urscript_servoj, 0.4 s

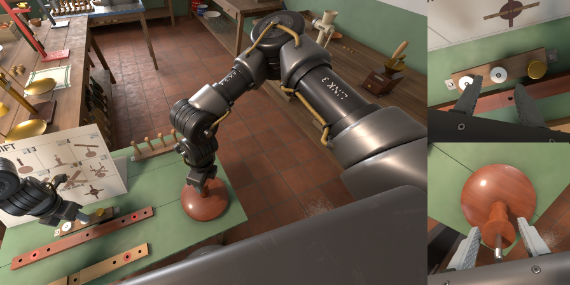R joints 96 4 -114 120 -67 -6 152, 374 -57 149, 0 0 -100, 79 -61 0, 56. L joints 88 55 -124 114 -57 -14 -60, 405 386 66, 0 0 -100, -41 -91 0, 48. Torso joints 816. Base. Camera 122 -21 704, 58 -17 -80, -28 -96 0
servoj([1.6789, 0.0628, -1.9892, 2.0990, -1.1634, -0.1074, 2.6461]) # right
rq_move(124) # right
servoj([1.5420, 0.9664, -2.1579, 1.9831, -1.0033, -0.2497, -1.0447]) # left
rq_move(143) # left
set_torso([0.816])
set_base([0.000, 0.000, 0.0000])

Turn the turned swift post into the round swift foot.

servoj([1.7215, 0.0446, -2.0392, 2.1080, -1.0990, -0.1004, 1.6861]) # right
servoj([1.5451, 0.9674, -2.1573, 1.9859, -1.0062, -0.2484, -1.0426]) # left
set_torso([0.815])
set_base([0.000, 0.000, 0.0005])
